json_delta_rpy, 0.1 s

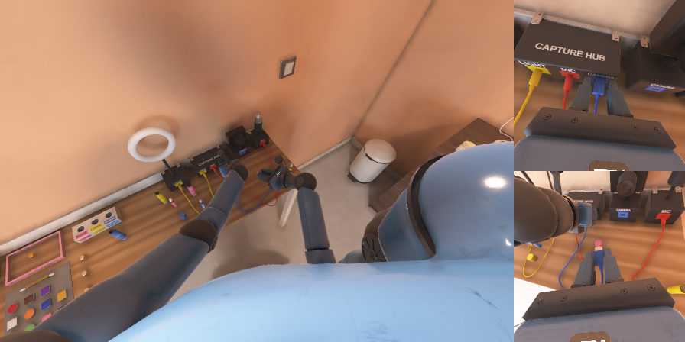R 510 -178 928, 67 47 -57, 57 -82 0, 20. L 672 -35 847, 74 19 -65, 25 -97 0, 31. Base. Camera 96 -21 1656, 51 -16 -85, -30 -95 0

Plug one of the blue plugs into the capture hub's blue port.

{"right": {"position": {"x": 1.6, "y": 0.2, "z": 2.7}, "rotation": {"roll": -0.2, "pitch": 0.3, "yaw": -0.8}, "grip": 0.00}, "left": {"position": {"x": -5.2, "y": -1.0, "z": 8.6}, "rotation": {"roll": 0.2, "pitch": -0.1, "yaw": 0.2}}}
